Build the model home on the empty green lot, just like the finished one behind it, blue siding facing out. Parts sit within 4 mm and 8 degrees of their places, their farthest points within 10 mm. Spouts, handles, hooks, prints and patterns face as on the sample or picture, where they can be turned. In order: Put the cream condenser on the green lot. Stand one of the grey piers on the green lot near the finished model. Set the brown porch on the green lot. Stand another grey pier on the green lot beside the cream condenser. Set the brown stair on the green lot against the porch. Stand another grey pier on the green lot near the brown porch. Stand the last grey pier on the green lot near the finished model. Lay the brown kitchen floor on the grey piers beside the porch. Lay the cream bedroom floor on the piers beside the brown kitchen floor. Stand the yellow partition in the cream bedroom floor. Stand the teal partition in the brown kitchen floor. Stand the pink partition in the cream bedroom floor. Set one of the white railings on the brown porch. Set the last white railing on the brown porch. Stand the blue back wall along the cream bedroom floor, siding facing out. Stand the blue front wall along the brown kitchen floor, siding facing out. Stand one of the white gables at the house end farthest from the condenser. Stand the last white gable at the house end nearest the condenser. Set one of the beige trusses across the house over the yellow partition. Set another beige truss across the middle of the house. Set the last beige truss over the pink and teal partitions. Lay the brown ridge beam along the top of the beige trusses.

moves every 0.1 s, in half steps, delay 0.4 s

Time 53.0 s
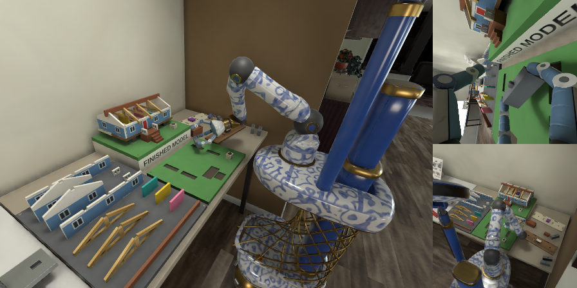C531 R482620462410524464527596496079t500455647i543523647m457523647e527535442

Rm526495495
R500500500i473496495
Rm527495495
R500502500i472496494
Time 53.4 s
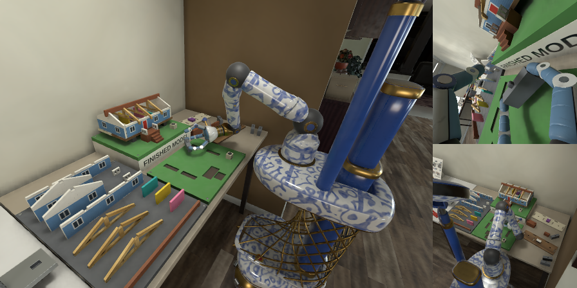C531 R474622459408513464513599504079t500455647i542523647m457523647e525540447

R500508500m528495494e501504511
R500512500i471496494e504504518
R501512502m529494494e504504518
R500510500i470496494e502504515
R500510500i470496493m530494494e501506513
R500510500i469496493m531494493
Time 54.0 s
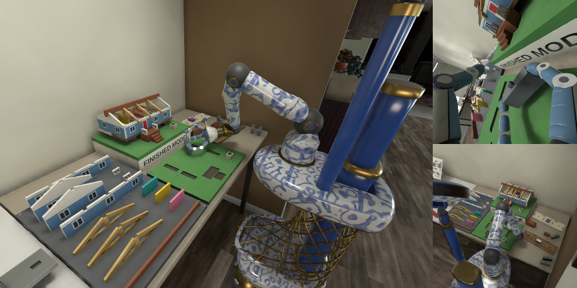C531 R474623459408513464513599504079t500455647i542523647m457523647e525541448

R502508501
R502504501i468495493m532494493
R504502501
Ri467495492m533494492
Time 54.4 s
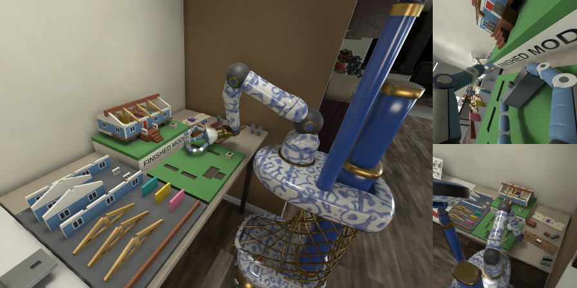C531 R474626459408513464513599504079t500455647i542523647m457523647e526542451

R503500503
Ri466495492
R502502501m534494492
Ri466495491m534494491
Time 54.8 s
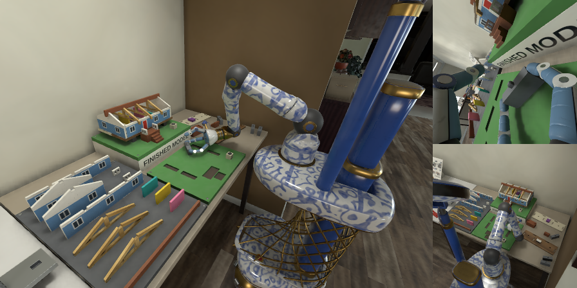C531 R474627459408513464513599504079t500455647i542523647m458523647e525543452

Ri465495491m535494491
R500500500
Rt500498500i466496491m534496491
Rt500492500i470499493m530499493
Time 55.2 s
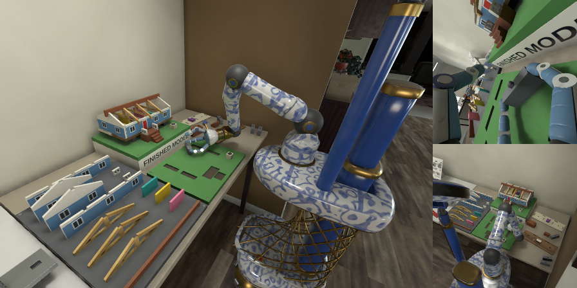C531 R475627459408513464513599504079t500455647i542523647m458523647e525543452

Rt500487500i475503496m524503496
Rt500487500i478505497m521505497
Ri480506498m520506498
R500502500i482506498m518507498
Rt500499500i484506498m516507498
